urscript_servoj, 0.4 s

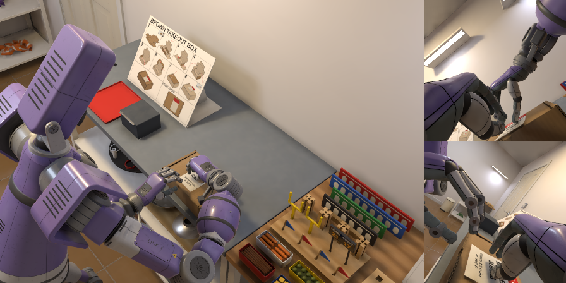R joints 58 48 -44 99 114 -54 -64, 464 -75 90, 8 49 -87, 11 86 50, 17, tips 3 29 124, 21 60 125, 4 60 125, -13 61 122. L joints 47 8 -91 112 -72 -98 76, 386 -86 107, 87 4 -50, -50 -2 -87, 20, tips 15 -29 124, 21 -64 125, 5 -64 126, -12 -65 121. Torso joints 470. Base. Camera -172 -927 1272, 46 55 -69, 77 -63 1
servoj([1.0160, 0.8323, -0.7692, 1.7265, 1.9833, -0.9421, -1.1139]) # right
rq_move(211) # right
set_thumb([0.003, 0.029, 0.124]) # right
set_index([0.021, 0.060, 0.125]) # right
set_middle([0.004, 0.060, 0.125]) # right
set_ring([-0.013, 0.061, 0.122]) # right
servoj([0.8288, 0.1339, -1.5918, 1.9560, -1.2611, -1.7153, 1.3307]) # left
rq_move(201) # left
set_thumb([0.015, -0.029, 0.124]) # left
set_index([0.021, -0.064, 0.125]) # left
set_middle([0.005, -0.064, 0.126]) # left
set_ring([-0.012, -0.065, 0.121]) # left
set_torso([0.470])
set_base([0.000, 0.000, 0.0000])

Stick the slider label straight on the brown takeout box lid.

servoj([1.0156, 0.8324, -0.7664, 1.7316, 1.9861, -0.9484, -1.1025]) # right
rq_move(215) # right
set_thumb([0.021, 0.030, 0.125]) # right
set_index([0.021, 0.061, 0.126]) # right
servoj([0.8291, 0.1333, -1.5919, 1.9569, -1.2617, -1.7159, 1.3288]) # left
rq_move(200) # left
set_ring([-0.013, -0.066, 0.121]) # left
set_base([0.000, 0.000, 0.0002])
